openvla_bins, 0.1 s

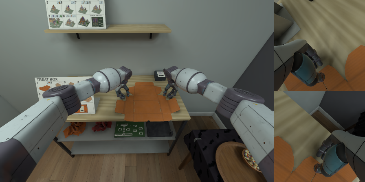R 276 37 985, -40 74 54, 90 22 37, 24, tips 21 36 154, 30 80 155, 6 80 154. L -103 41 979, 40 73 56, 91 -24 -34, 23, tips 21 -36 153, 30 -80 155, 6 -80 154. Base. Camera 707, 0 -76 -65

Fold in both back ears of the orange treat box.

128 131 130 128 128 128 51 128 128 128 128 128 128 128 128 128 128 132 130 128 128 128 50 128 128 128 128 128 128 128 128 128 128 128 128
